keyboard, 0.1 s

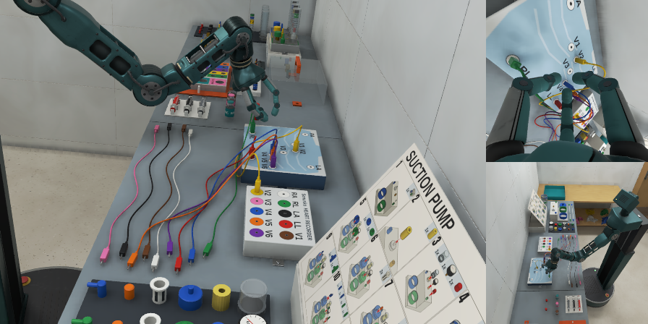R 118 575 1342, 55 80 -25, 36 -50 -79, 21, tips 0 -19 152, 16 9 153, -16 9 152. Base. Camera 705, 4 48 88, 100 -9 0

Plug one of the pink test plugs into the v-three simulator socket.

> a8 r5 w3 i4 e1 x1
